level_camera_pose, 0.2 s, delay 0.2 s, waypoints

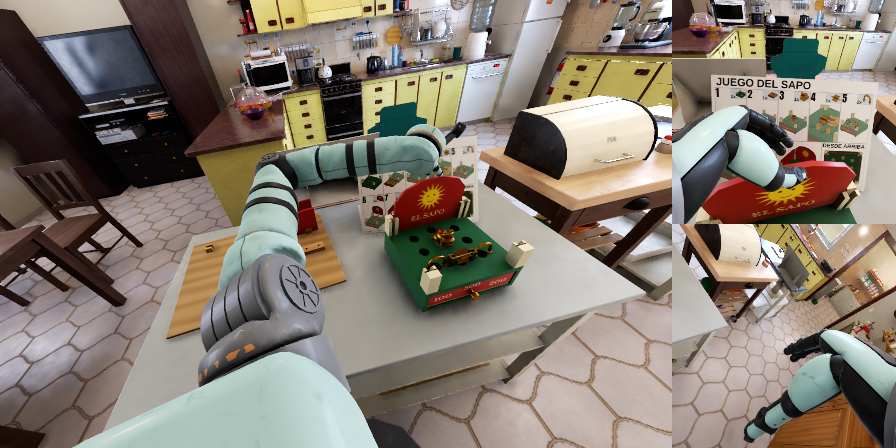R 398 41 -28, 0 100 0, 90 0 44, 81, tips 13 -10 103, 18 89 104, 3 90 105. L 227 301 548, 68 70 23, 39 -7 -92, 26, tips 13 -20 105, 17 -59 105, 3 -58 105. Base. Head 64 36. Camera 575, -7 63 77, 99 12 0
R599510243500600500590500544081t500500500i500500500m500500500 L557575387568570523539493408026t500500500i500500500m500500500 B500500500 E500500

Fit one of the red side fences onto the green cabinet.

L557569387567570523539493408026t500501500 E499500
